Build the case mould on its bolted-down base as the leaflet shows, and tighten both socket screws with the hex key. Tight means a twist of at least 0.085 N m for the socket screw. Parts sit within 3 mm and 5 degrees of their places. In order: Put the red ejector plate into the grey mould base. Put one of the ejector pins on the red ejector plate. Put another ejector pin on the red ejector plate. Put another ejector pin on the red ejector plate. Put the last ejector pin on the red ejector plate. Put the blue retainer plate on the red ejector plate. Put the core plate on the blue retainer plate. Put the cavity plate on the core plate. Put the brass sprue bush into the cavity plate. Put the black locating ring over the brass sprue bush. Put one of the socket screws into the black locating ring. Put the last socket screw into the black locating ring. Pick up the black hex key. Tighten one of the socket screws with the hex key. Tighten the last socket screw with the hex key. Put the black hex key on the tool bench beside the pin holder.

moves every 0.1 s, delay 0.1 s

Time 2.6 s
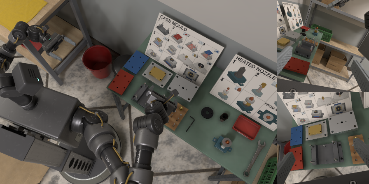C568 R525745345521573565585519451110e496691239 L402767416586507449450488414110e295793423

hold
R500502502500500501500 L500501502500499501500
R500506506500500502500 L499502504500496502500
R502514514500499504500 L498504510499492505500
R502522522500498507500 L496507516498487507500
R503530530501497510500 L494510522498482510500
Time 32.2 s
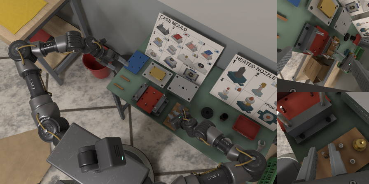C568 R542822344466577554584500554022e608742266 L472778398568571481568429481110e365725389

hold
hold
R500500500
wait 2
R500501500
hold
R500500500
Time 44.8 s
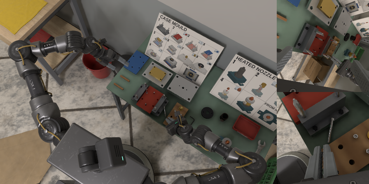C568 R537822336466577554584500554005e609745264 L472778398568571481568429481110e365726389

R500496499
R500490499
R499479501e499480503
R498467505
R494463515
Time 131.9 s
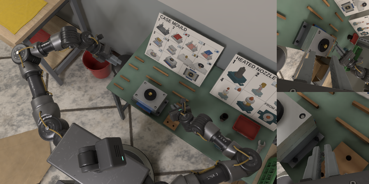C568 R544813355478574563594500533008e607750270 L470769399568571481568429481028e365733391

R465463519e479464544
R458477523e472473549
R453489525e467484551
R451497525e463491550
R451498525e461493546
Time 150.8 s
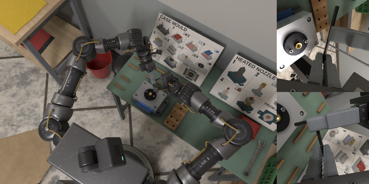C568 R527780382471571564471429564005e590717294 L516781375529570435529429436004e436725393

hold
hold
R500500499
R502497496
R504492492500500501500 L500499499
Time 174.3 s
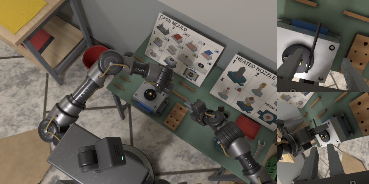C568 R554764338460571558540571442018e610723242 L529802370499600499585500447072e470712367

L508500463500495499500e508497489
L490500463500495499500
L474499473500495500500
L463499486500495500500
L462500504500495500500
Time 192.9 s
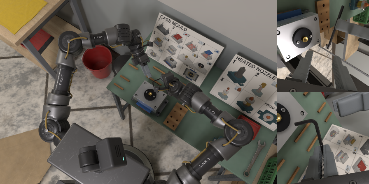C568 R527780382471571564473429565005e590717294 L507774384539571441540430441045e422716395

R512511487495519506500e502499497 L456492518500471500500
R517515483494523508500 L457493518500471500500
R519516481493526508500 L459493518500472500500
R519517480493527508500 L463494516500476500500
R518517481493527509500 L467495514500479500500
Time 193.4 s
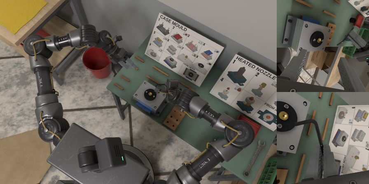C568 R534787374487575565508436576005e591717293 L485770393563571468563430468059e383723395

R518517481493527509500 L477497510500485500500
R518517480492527509500 L487498506500491500500
R519517480492527509500 L495499503
R519518480492527509500e495495504
R518518479493527509500
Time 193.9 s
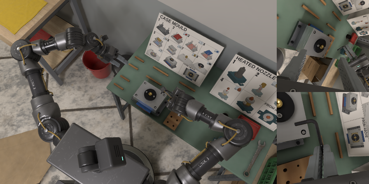C568 R544796364503582557554450568005e590717294 L476769397568571481568429481059e368726391

R517517479493527508500 L500500499
R516517478492528509500
R516517478492527509500
R516518478492527509500
R517517479493527509500
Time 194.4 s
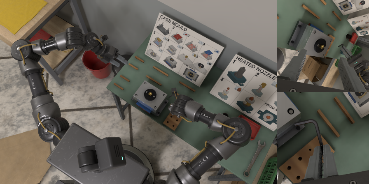C568 R552805353514590541587469539005e589717295 L476769397568571481568429481059e368726391

R516517479493528509500
R515517478493527508500e505506496
R515517478492526508500e507507494
R515516478492526509500e509509491
R515517478493527509500
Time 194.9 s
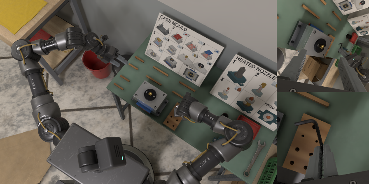C568 R560814342514597522599486495005e592721292 L476769397568571481568429481059e368726391

R514517478493527509500
R514516479493527509500
R513517480493526509500
R512524481493524508500
R510530484494520507500
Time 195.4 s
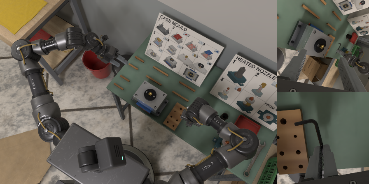C568 R567823331504600504587498451005e598728285 L476769397568571481568429481059e368726391

R506530491497512504500
R503525496
R500516500
R499509500
R500504500
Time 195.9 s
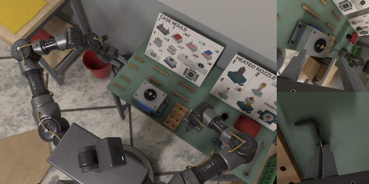C568 R570835327500600500579500438005e601738283 L476769397568571481568429481059e368726391

hold
hold
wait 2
R499500500500500500515
Re499498501
Le499497499
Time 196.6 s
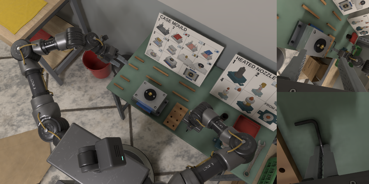C568 R570836327500600500579500438005e601739283 L476769397568571481568429481059e368726391

hold
hold
hold
R501497500
R500492500
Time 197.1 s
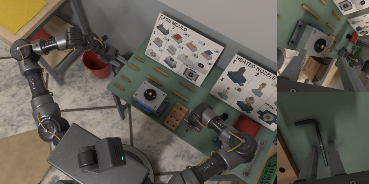C568 R569836327500600500579500438020e601738284 L476769397568571481568429481059e368725391

R500483500
R500472500501500499500
R501460500503500497540
R501451502506500495500
R501450502509500494500e498460487
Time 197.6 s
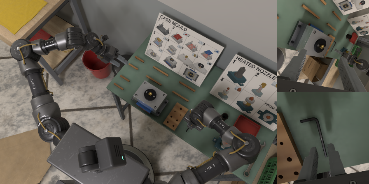C568 R570825328502600502579500438024e601731281 L476769397568571481568429481059e368725391

R502455502509499493500e495457488
R502466501507499494500e494467491
R501478502505499496500
R501488501
hold
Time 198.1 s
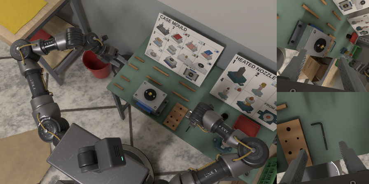C568 R570805328512598516580500439060e600714275 L476769397568571481568429480059e368725391

R500498500
hold
hold
hold
hold
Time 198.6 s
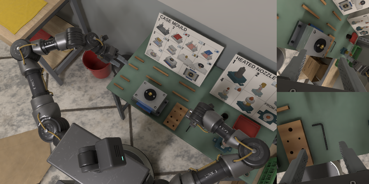C568 R571803329512598516580501440060e599713275 L476769397568571481568429480059e368725391

hold
hold
hold
hold
hold
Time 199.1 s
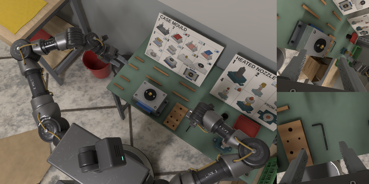C568 R571803329512598516580501440060e599713275 L476769397568571481568429480059e368725391

hold
hold
hold
hold
hold
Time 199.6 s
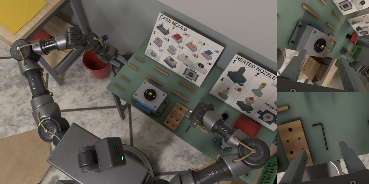C568 R571803329512598516580500440060e599713275 L476769397568571481568429481059e368725391

done
